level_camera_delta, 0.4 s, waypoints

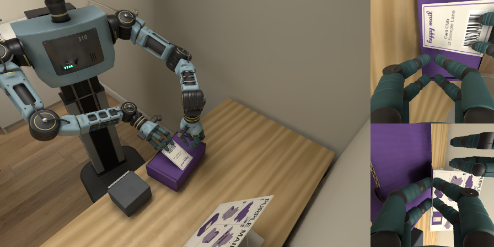R -72 744 618, 77 40 -50, 34 -92 -22, 0, tips 19 -5 130, 19 7 131, -19 6 130, -19 -6 130. L 23 722 620, 0 100 0, -84 0 54, 4, tips 18 10 131, 19 -10 131, -19 -10 131, -19 11 131. Base. Camera 865, 0 70 71, 100 0 0

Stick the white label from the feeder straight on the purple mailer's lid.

R492521506510500515500t500508496i500485493m500486493r500512494 L472516464500500500501t500500500i500499500m500500500r500500500 B500500500
